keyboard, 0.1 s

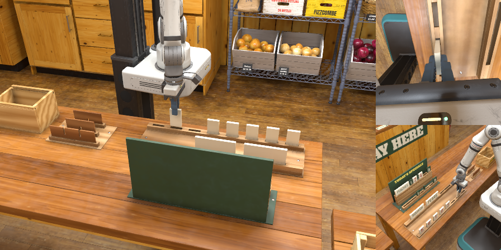R -61 786 1281, 0 100 0, -27 0 -96, 9. Base. Camera 885, -1 55 83, 100 2 0

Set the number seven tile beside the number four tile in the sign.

> a1 r7 s8 x9
